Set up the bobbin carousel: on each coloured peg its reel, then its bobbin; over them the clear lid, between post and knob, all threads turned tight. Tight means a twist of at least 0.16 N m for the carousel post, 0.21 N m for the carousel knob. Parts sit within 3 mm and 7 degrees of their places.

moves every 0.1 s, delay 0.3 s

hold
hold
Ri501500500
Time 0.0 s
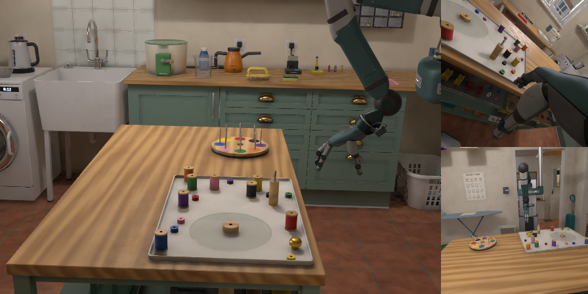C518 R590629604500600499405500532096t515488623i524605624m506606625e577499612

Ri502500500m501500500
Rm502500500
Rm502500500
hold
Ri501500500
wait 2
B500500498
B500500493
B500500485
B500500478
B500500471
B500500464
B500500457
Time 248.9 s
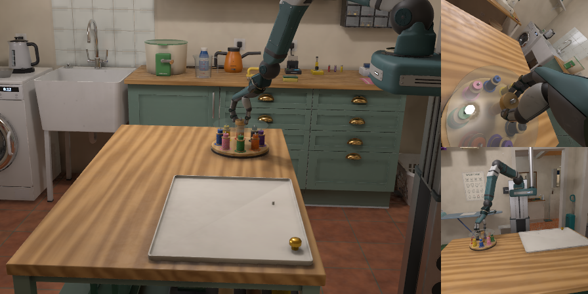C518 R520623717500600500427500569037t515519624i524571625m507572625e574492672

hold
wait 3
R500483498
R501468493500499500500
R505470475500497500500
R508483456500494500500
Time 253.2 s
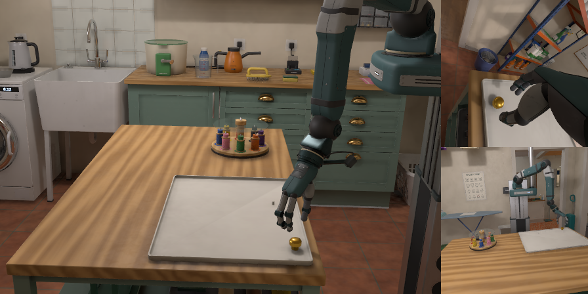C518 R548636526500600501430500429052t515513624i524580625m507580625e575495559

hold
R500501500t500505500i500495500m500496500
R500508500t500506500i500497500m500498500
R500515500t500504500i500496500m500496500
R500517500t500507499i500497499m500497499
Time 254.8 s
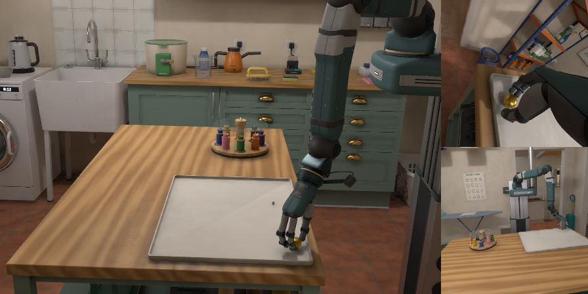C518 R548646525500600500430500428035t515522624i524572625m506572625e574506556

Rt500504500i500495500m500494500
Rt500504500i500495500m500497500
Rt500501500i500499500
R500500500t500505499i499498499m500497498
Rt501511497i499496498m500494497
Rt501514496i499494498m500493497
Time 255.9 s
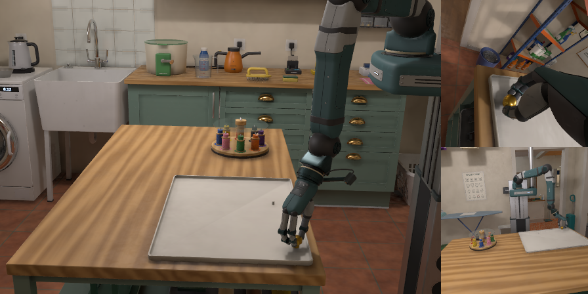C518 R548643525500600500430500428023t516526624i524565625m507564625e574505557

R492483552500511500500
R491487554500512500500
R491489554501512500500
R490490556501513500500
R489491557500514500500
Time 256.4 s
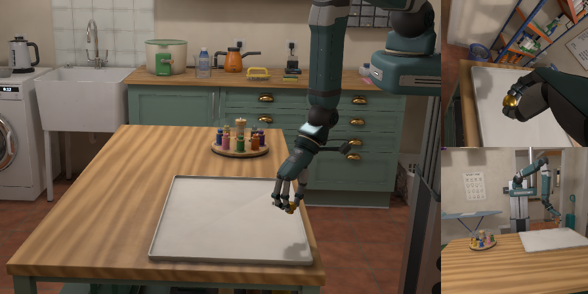C518 R546629544499600499421499439023t516526624i524565626m506564626e571490566

R490492557500515500500
R490493556501515500500
R490493557501515500500
R490494557501516500500
R490494557500516500500
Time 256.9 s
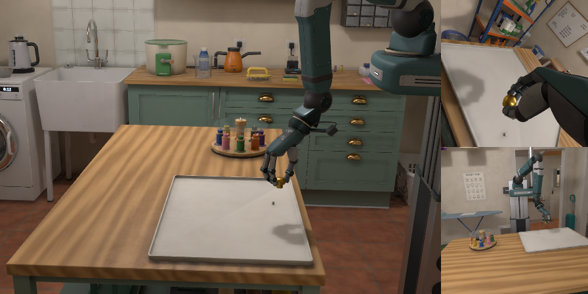C518 R541624573499600499408499461023t516526624i524565626m506564626e562484584

R490493558500517500500
R490493558501516500500
R490494558501516500500
R491494558501516500500
R491493558500516500500
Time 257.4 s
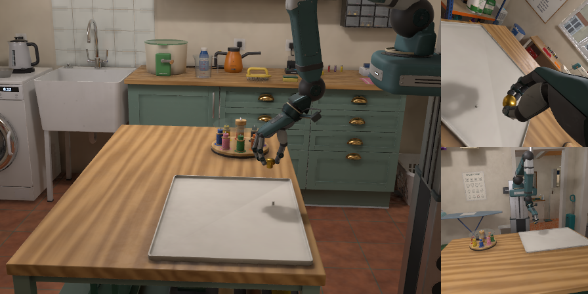C518 R537621602499600499401499490023t516526624i524565626m506564626e558481606

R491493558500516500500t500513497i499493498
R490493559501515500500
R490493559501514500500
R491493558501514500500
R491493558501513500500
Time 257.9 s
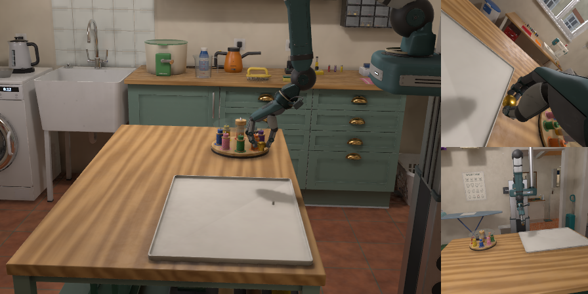C518 R533617631500600499402500519023t515526624i524564626m506564626e560477628

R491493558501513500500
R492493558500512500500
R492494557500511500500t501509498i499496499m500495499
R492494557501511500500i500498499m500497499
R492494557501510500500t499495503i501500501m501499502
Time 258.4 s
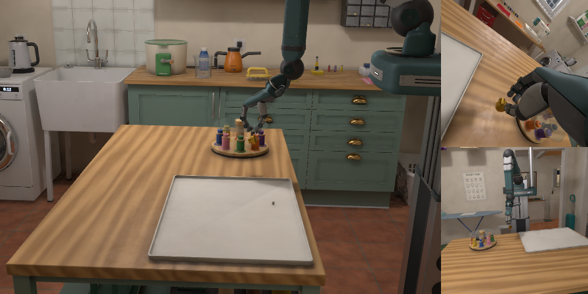C518 R528614661500600500409500543008t515535622i523559624m506559624e567474645

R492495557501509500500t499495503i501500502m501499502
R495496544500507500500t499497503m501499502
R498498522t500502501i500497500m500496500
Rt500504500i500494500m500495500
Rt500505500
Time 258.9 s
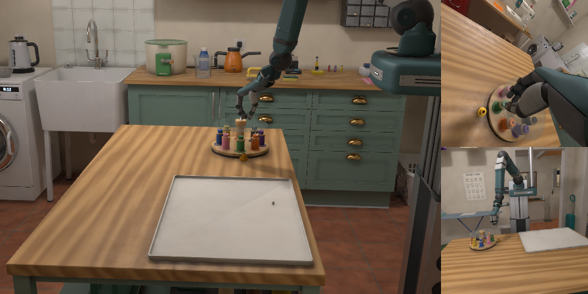C518 R524611690500600500419500558006t515535624i524558625m507556625e573475658

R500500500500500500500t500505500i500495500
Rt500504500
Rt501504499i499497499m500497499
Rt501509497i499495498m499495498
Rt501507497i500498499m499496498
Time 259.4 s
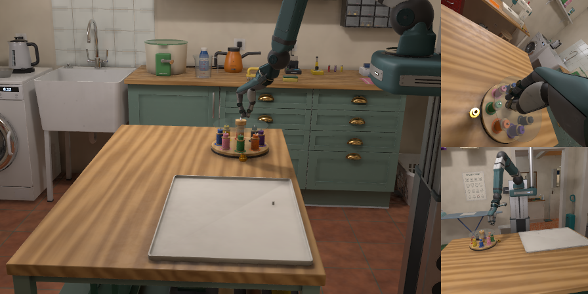C518 R524611693500600500420500560000t515540625i524552626m507551626e574476660

Rt500494501i502513503m498491490
Rt500475504i498534504m498486474
Rt498461502i495544501m500491458
Rt498462500i493539497m502500462
Rt501470497i495524496m501507475
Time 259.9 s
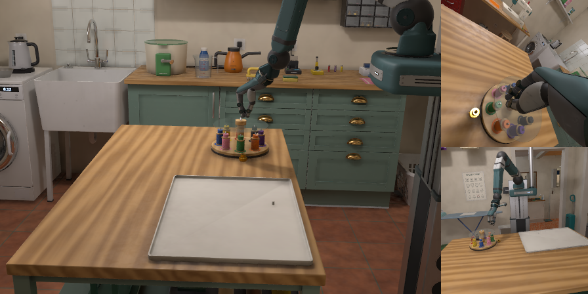C518 R524611693500600500420500560000t516540625i525556627m504546620e574476660

Rt501479496i495514496
Rm500502497
Rm500501499
Rt500501500i499498500
R500499498503496500500t500511501i499488501
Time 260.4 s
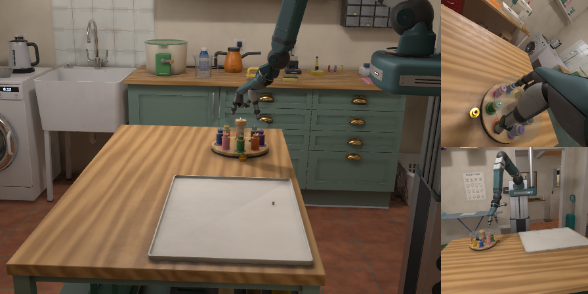C518 R524611693500600500420500560066t515492624i517603625m506543575e574476660

R500498495508490499500t500515501i499487501
R499504492514482499500t500513500i500489500
R499516490520476498500t500511500i500490500
R499525488524474498500t500512500i500488500
R500528488525474498500t500514500i500489500
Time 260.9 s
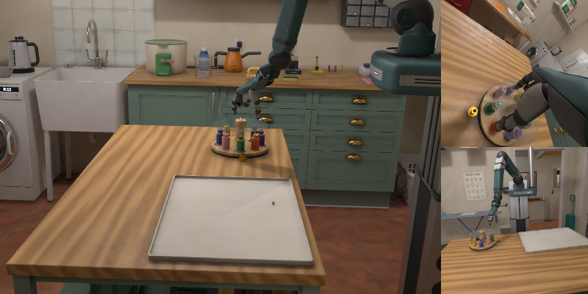C518 R524610692500600508414496551052t515501625i515592626m506544574e574475659

R500528487526475498500t500512500i500489500
R501529487527476498500t500510500i500489500
R501530488528477497500i500495500
R500531489528479497500t500502500i500495500
R500528491523483498500t500498500
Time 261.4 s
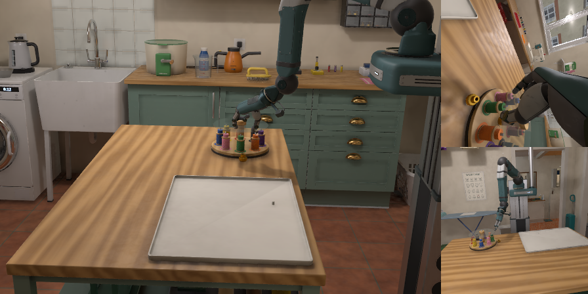C518 R523623687492586550401489503027t515518624i515577626m506544574e565489659

R501524493516489499500t500503499i500493499m500500499
R501516496508494500500t500501500i500498500m500499500
R500507498503498500500t500502500i500501500
Rm500500501
hold
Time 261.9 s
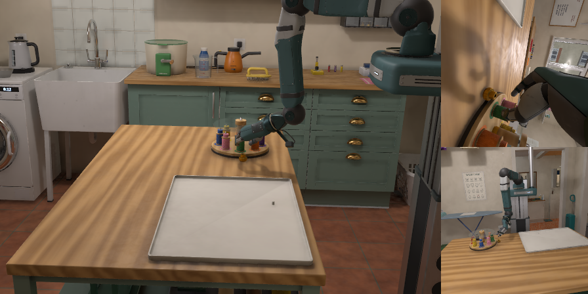C518 R523637684476562575405500470019t515522624i515568625m506544574e558512658

hold
R500505500
R500513500
R500519499
R500519499
R500514499
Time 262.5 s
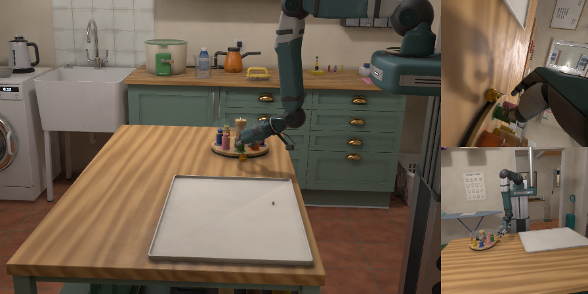C518 R523638684476561576405500469019t515523624i515571626m506544575e558515657

hold
hold
Rt500502500i500498500
Rt500506500i500494500
hold
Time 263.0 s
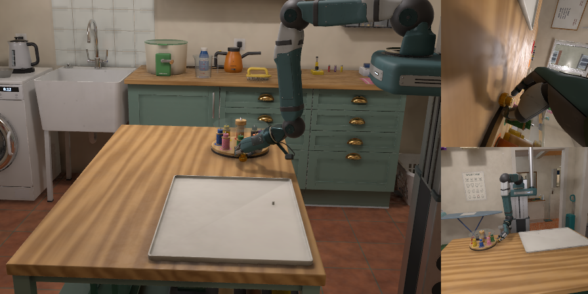C518 R523646684475561576405500469019t515523624i515571626m506544575e558523657

Rt500505500i500494500
Rt500505500i500494500
Rt500504500i500494500
Rt500504500i501494500
Rt500505500
Rt500505499i501493498m500500499
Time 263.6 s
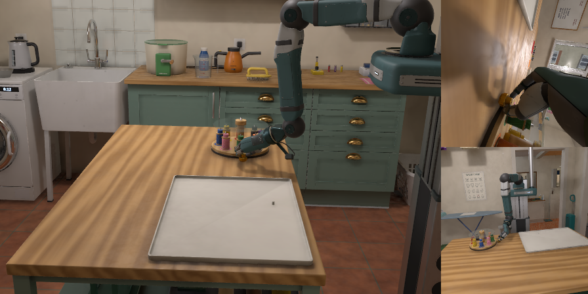C518 R523646683476561576405500469009t515529624i515563626m506544575e558522657

Rt501513495i502485494m500500497
Rt502521491i504477490
R501494497500498496500t502524490i504478490m500500497
R503484492500496491500m500500497
R504480489500494485500t504523492i501478490m500500497
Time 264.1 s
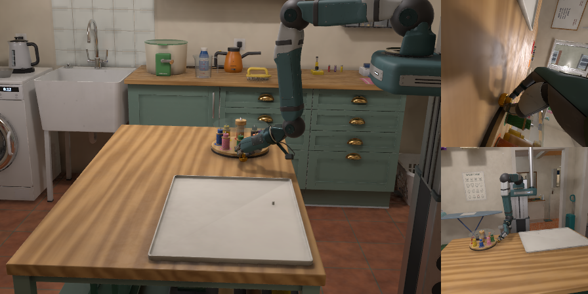C518 R523646683475561576405500469004t515532625i516559626m506544574e558522657

R506484489499492479500t506522492m500500497
R507487489498490475500t508522492m500500497
R508488489498488474500
R507490489497488474500i504479491m500500497
R507492489496487474500
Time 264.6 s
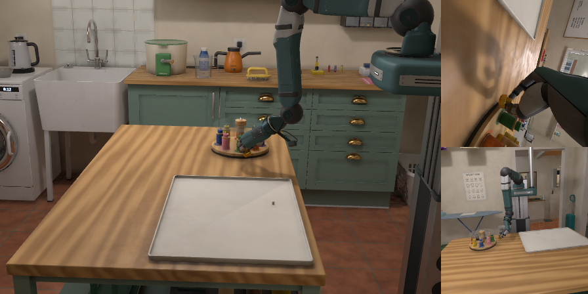C518 R525639679482566573410519461003t513533624i516558625m506544569e557508655

R506495490495487475500
R505498491495486475500t501524491m500500497
R504500491494486476500
R504501492493486476500
R504502492492486476500
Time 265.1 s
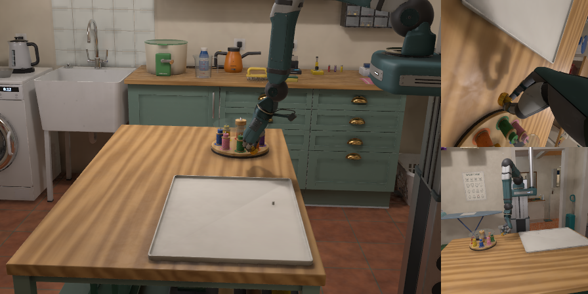C518 R529635673498574567438552441003t518533624i516558625m507544565e559493650

R504503492492485477500
R504503492491485478500
R504503492490486478500
R504503492489486478500
R503503492488486478500
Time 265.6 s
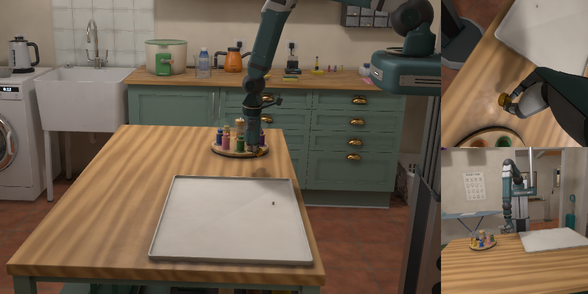C518 R532636668515580558482560422003t517533624i516558625m507544563e557496648

R503503492487486479500
R504504492486487479500
R505504492486488479500
R504504492485489480500
R503510492487490483500
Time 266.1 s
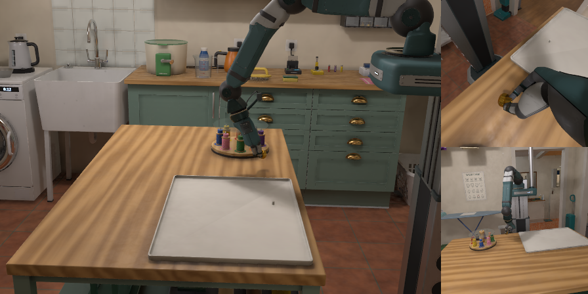C518 R535638664533582547526540412003t517533624i516558625m507544563e553511647

R502518494490494488500
R502517496495497493500
R502509497498499497500
hold
hold
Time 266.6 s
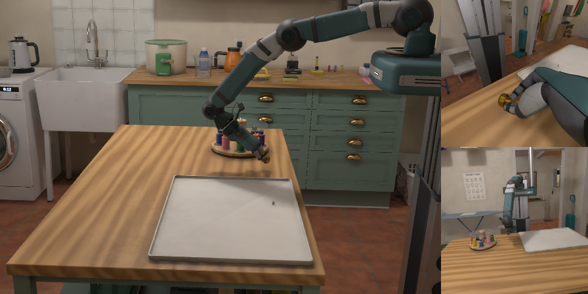C518 R537642660551579534550506413003t517533624i516558625m507544563e555540644

R500501500
R500503500
R500506500
R500507500
R500507500
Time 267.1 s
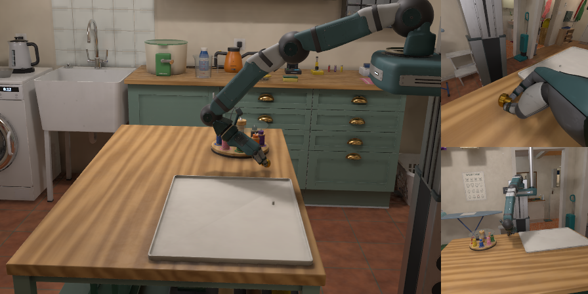C518 R538645659552578533551503414003t517533624i516558625m507544563e556546643

R500505500
hold
hold
Rt501523491i504478491m500501500
Rt501518494i503483494
